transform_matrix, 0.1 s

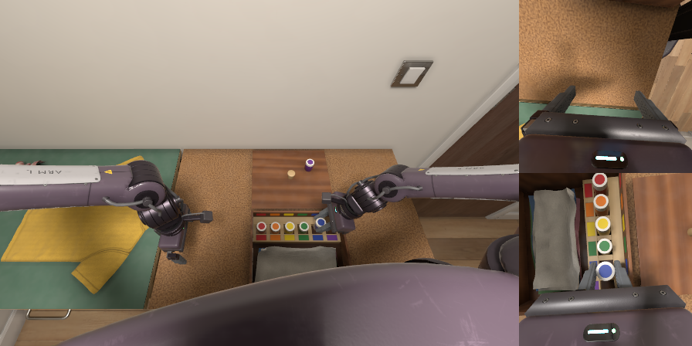R 346 -268 78, 10 41 -91, 97 -22 0, 31. L 371 139 137, 0 0 -100, -97 23 0, 110. Base. Camera 123 -18 800, 53 -12 -84, -23 -97 0
right matrix: 0.201 0.975 0.096 0.346 0.884 -0.223 0.412 -0.268 0.423 0.002 -0.906 0.078; gripper: 0.031
left matrix: -0.230 -0.973 -0.002 0.371 -0.973 0.230 -0.001 0.139 0.001 0.002 -1.000 0.137; gripper: 0.110
base: 0.000 0.000 0.000

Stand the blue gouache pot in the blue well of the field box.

right matrix: 0.203 0.974 0.098 0.346 0.883 -0.226 0.412 -0.267 0.423 0.003 -0.906 0.066; gripper: 0.029
left matrix: -0.230 -0.973 -0.002 0.371 -0.973 0.230 -0.001 0.139 0.002 0.002 -1.000 0.137
